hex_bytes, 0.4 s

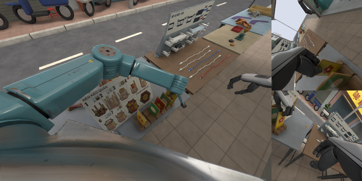R 540 410 282, 1 100 3, -36 -2 93, 21, tips 15 29 124, 24 65 125, 6 65 125. L 232 481 306, -13 97 18, -81 0 -59, 0, tips 15 -38 124, 24 -54 125, 7 -54 125. Base. Head 15 56. Camera 647, 0 83 56, 100 0 0

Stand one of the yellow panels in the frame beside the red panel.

800800800800800800C53800800800800800800800800800790804612800800800FEC800800800800800800800800800800800800800800
